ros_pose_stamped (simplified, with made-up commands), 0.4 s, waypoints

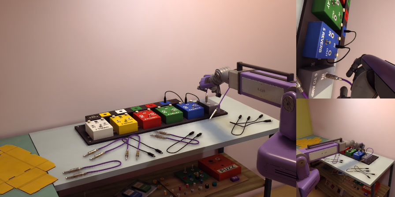R 666 -374 133, 16 -74 -66, 98 22 0, 10, tips 17 28 104, 18 68 105, 6 36 87, -9 32 79, -18 32 70. Base. Camera -338 1301 797, 61 -72 -34, -77 -64 -2
pose: {position: {x: 0.6662, y: -0.3740, z: 0.1325}, orientation: {x: 0.570, y: 0.709, z: -0.260, w: 0.324}}
gripper: {position: 0.0098}
thumb: {thumb_x: 0.0171, thumb_y: 0.0276, thumb_z: 0.1039}
index: {index_x: 0.0179, index_y: 0.0683, index_z: 0.1050}
middle: {middle_x: 0.0058, middle_y: 0.0364, middle_z: 0.0868}
ring: {ring_x: -0.0088, ring_y: 0.0316, ring_z: 0.0790}
little: {little_x: -0.0177, little_y: 0.0320, little_z: 0.0702}
base: {forward: 0.0000, left: 0.0000, turn_left: 0.000}

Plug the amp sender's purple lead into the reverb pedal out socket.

pose: {position: {x: 0.6430, y: -0.3778, z: 0.1138}, orientation: {x: 0.507, y: 0.813, z: -0.068, w: 0.279}}
gripper: {position: 0.0100}
thumb: {thumb_x: 0.0178, thumb_y: 0.0269, thumb_z: 0.1041}
index: {index_x: 0.0179, index_y: 0.0679, index_z: 0.1048}
middle: {middle_x: 0.0057, middle_y: 0.0362, middle_z: 0.0865}
ring: {ring_x: -0.0088, ring_y: 0.0315, ring_z: 0.0783}
little: {little_x: -0.0176, little_y: 0.0323, little_z: 0.0709}
base: {forward: 0.0002, left: 0.0001, turn_left: 0.000}
